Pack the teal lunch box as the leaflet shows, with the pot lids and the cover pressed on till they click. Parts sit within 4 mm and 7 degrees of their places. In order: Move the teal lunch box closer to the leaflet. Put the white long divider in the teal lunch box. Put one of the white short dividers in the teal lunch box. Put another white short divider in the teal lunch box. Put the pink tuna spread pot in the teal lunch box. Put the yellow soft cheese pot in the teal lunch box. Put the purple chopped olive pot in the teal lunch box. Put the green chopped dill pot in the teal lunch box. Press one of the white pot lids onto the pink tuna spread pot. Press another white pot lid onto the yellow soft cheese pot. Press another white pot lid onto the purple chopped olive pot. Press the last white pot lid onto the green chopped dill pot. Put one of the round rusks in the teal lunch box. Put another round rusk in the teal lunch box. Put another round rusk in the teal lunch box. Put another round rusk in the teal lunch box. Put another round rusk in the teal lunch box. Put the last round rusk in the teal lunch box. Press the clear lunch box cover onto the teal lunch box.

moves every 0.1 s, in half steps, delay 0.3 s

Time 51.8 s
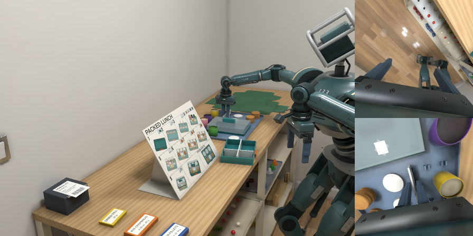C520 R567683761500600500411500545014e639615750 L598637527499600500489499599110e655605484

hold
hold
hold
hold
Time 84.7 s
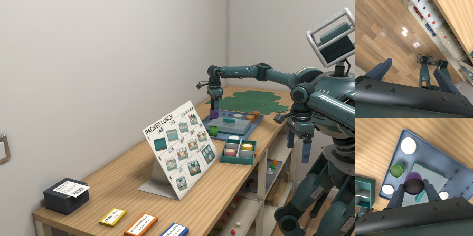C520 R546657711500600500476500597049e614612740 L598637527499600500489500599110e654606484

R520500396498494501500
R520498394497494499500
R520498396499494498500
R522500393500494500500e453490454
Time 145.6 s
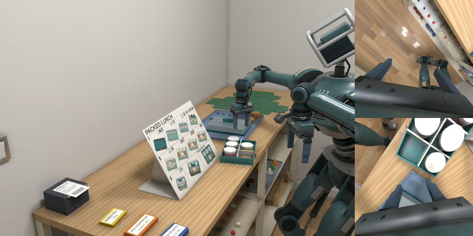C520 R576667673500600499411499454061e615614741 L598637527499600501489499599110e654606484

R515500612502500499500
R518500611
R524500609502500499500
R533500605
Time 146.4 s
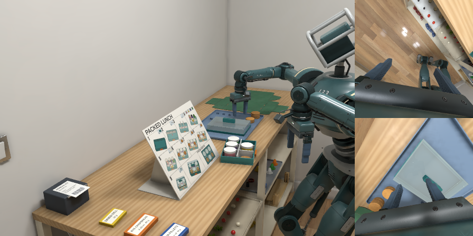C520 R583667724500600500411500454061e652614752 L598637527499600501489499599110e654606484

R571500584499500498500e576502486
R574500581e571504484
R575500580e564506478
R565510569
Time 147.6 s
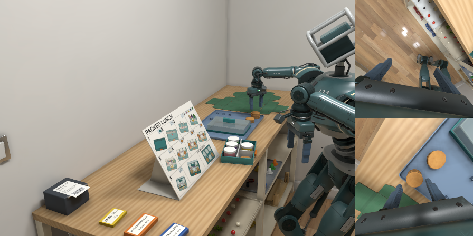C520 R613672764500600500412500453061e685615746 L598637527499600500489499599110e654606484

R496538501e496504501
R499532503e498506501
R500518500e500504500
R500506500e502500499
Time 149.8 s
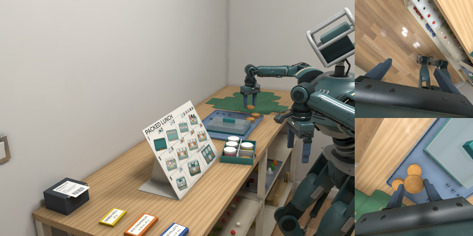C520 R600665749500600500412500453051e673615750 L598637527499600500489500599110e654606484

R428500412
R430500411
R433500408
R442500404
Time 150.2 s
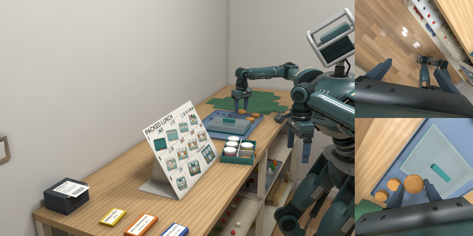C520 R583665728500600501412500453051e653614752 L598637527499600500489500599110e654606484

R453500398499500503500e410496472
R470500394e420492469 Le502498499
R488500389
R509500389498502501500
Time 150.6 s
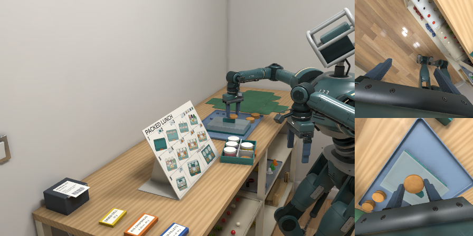C520 R569665708501600501412501453051e631614748 L598637527499600500489500599110e654606484

R527500391
R542500396
R552500399e450494463 Le500502500
R555502402
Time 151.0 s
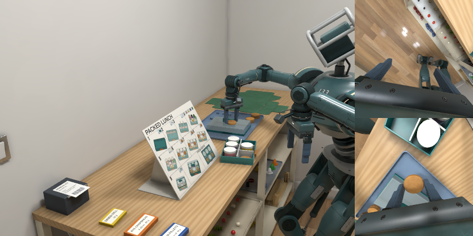C520 R566665685500600500411500454051e615613741 L598637527499600500489500599110e654605484

R553508407498500501500
R537526435
R520542467
R507532489
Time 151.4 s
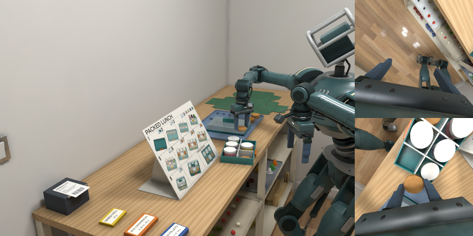C520 R576665663500600501411501454051e604613733 L598637527499600500489500599110e654606484

hold
hold
R501500502
R500502500
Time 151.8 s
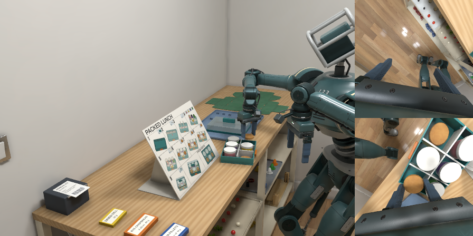C520 R582672654500600500411500454051e598616727 L598637528499600500489500599110e654606484

R502514499
R501526497
R502528499
R500524500
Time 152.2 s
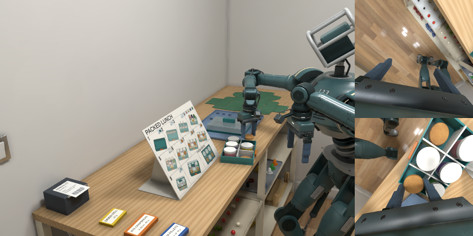C520 R582672654500600500411500454051e598616727 L598637527499600500489499599110e654606484

R500518500
R499514498
R497510499
R497508497
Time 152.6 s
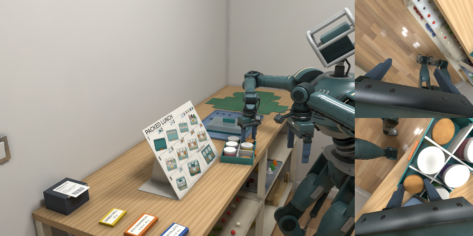C520 R582678654500600500411500454051e598618727 L598637527499600500489499599110e654606484

R497508499
R500512500
R500518500
R502522499
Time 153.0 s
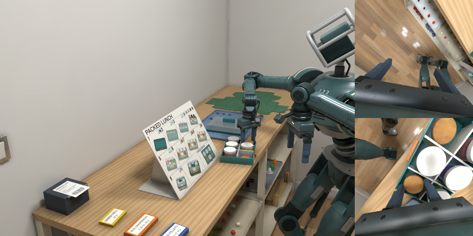C520 R582680654500600500411500454051e598619727 L598637527499600500489499599110e654606484

R503522501
R501522502
R500514500
hold
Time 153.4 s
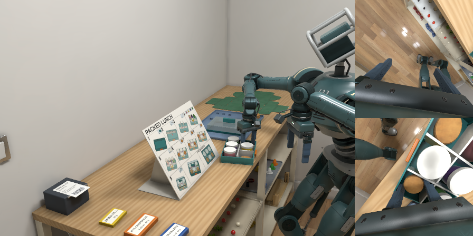C520 R582684654501600500411500454051e598621726 L598637527499600500489499599110e654606484

hold
hold
R501502502502498499503
hold
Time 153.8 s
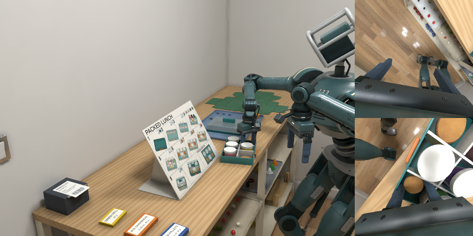C520 R582686654500600500411500454051e598622726 L598637527499600500489499599110e654606484

R500494500500500500500
R500480500
R500458500e498474501
R502438499
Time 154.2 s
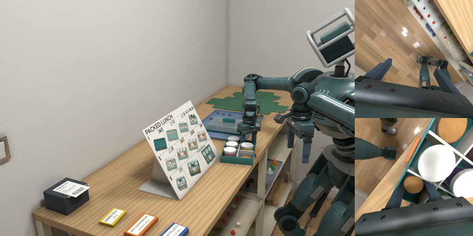C520 R582686654500600500411500454054e598622726 L598637527499600500489499599110e654606484

R494430513
R483430534
R470446561
R459474584502500499500
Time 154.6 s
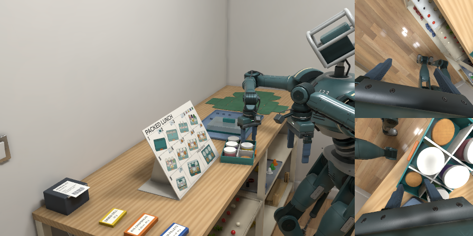C520 R582676654500600500411500454054e598618727 L598637527499600500489499599110e654606484

R459496599502500499507
R465502605
R481500608
R501500609
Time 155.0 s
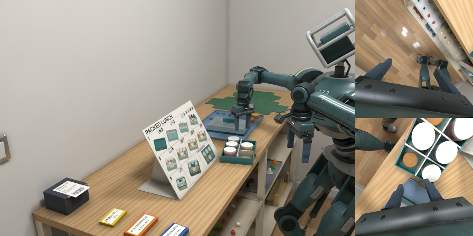C520 R576667665500600500411500454054e606614734 L598637527499600501489499599110e654606484

R520500608502500499500
R532500606
R541500602
R549500601
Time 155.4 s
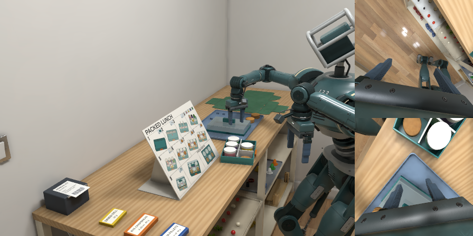C520 R572667688500600500411500454061e621615744 L598637527499600501489499599110e654606484

R554500597
R556500596501500497500
R555500595
R557500594e588504494 Le500498500
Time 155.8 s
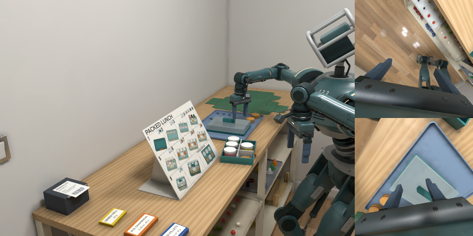C520 R581667713499600500411499454061e643614751 L598637527499600501489499599110e654606484

R558504596e584506491
R555510595500498500500e575502489
R544524571e552498491
R524542540e526500496
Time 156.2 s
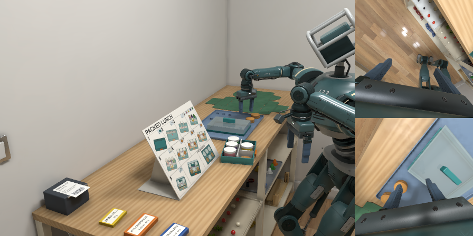C520 R592667731500600500411500454061e664614751 L598637527499600501489499599110e654606484

R508540514e506500500
R501520504e498500501
R500504500e498500501
hold
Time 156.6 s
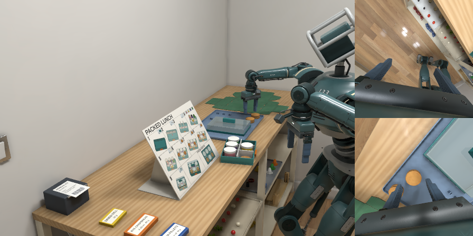C520 R601673746500600500412500453061e675614749 L598637527499600500489499599110e654606484

hold
R499518498
R499536498
R500540500
R501532502
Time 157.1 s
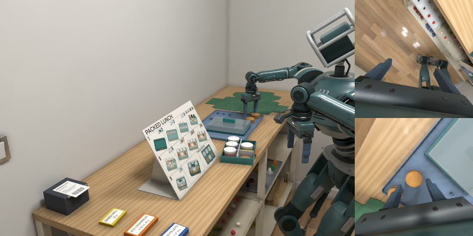C520 R601675746500600500412500453061e675614749 L598637527499600500489499599110e654606484

R500518500
R500506500
hold
R500500500500500500488
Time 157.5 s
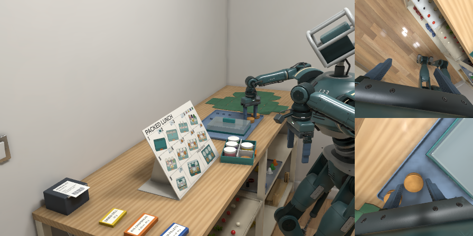C520 R601682746500600500412500453061e674614749 L598637527499600500489499599110e654606484

hold
hold
hold
hold
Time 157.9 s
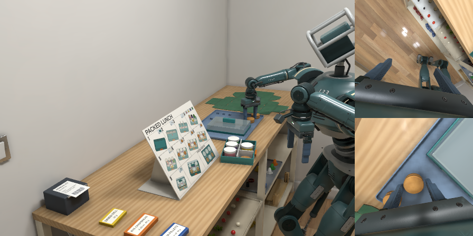C520 R601683746500600500412500453056e674614749 L598637527499600500489499599110e654606484

hold
R500476500
R499450498e506506498
R495424493e504508500
R489416483e491504504
R471440453e465500509
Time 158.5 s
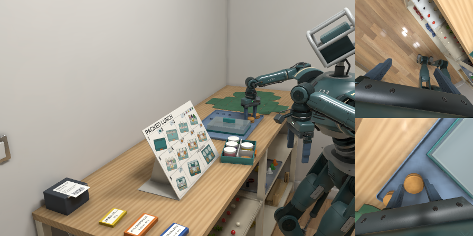C520 R601681746500600500412500453051e675613749 L598637527499600500489500599110e654606484

R454474423
R444494408500502500500
R447500407
R452500403
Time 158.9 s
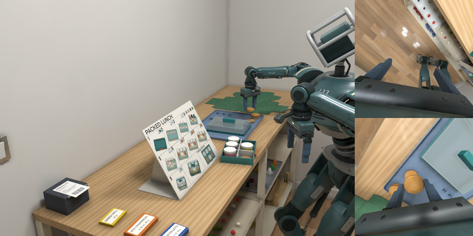C520 R598666741500600500412500453051e672614750 L598636527499600500489500599110e654605484

R456500401
R462500399
R470500398
R475502396
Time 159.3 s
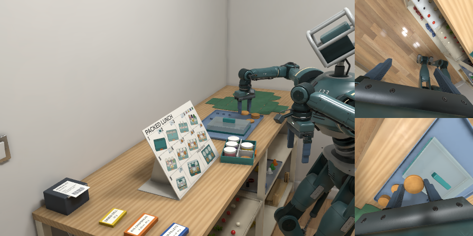C520 R587665721500600500411500454051e655614752 L598637527499600500489500599110e654606484

R479502395499500503500
R483500393e409496468 Le500502500
R487498394e408492460
R489498393
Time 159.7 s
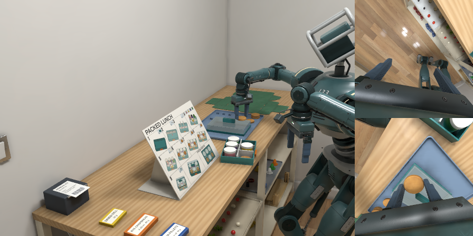C520 R580665700501600501411501454051e635614749 L598637527499600500489500599110e654606484

R491500392
R491500392498502501500
R491500392
R492500394e421498423
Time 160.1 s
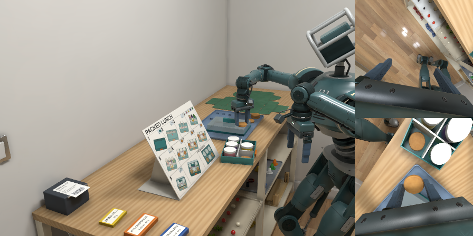C520 R578665679500600501411500454051e615613741 L598637527499600500489500599110e654606484

R492500394e428494416 Le502498499
R492502394498500501500e435494409
R491502392
R492502394
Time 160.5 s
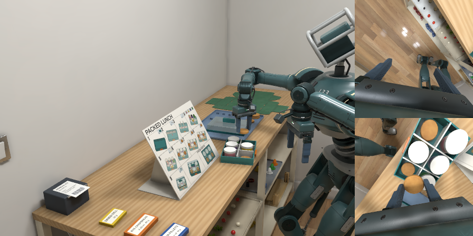C520 R576665654500600501411501455051e596613725 L598636527499600500489500599110e654605484

R494506400
R495524431
R497538465
R498530490
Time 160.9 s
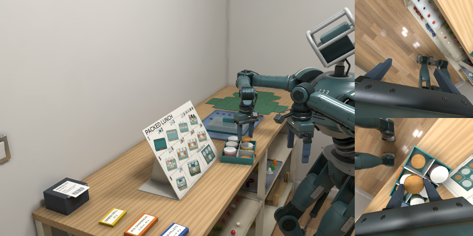C520 R574665631500600501411501455051e583613704 L598637527499600500489500599110e654606484

R499510498
hold
hold
R498516501
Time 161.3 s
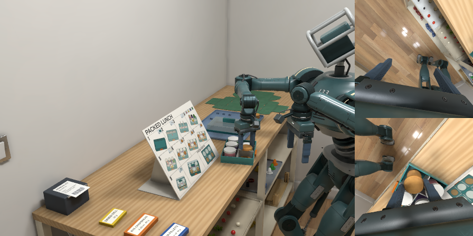C520 R573671621500600501411501455051e580616695 L598637527499600500489500599110e654606484

R499530503
R499532503
R500524500
R500518500
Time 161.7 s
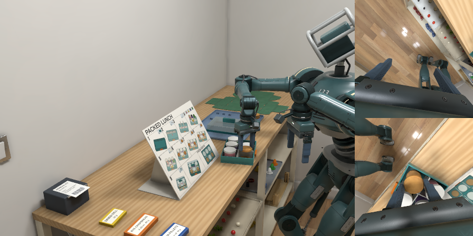C520 R573672621500600500411500455051e580616695 L598637527499600500489499599110e654606484

R500514500
R499510503
R497508503
R497508503
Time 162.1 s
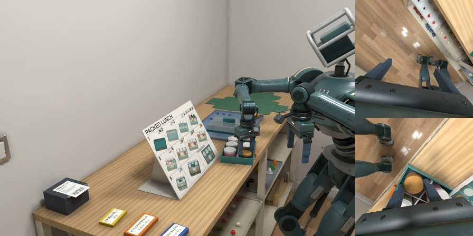C520 R573678621500600500411500455051e580619695 L598637527499600500489499599110e654606484

R501510502
R502514499
R501516497
R501512497
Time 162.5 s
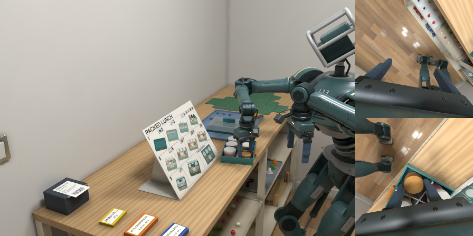C520 R573680622500600500411500455051e580620695 L598637527499600500489499599110e654606484

hold
hold
R500502500500500500503
hold
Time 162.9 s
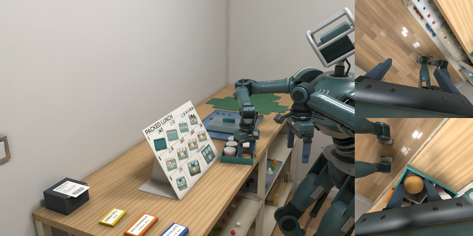C520 R573683621500600500411500455051e580622695 L598637527499600500489499599110e654606484

R500494500
R500484500
R500468500
R500456500
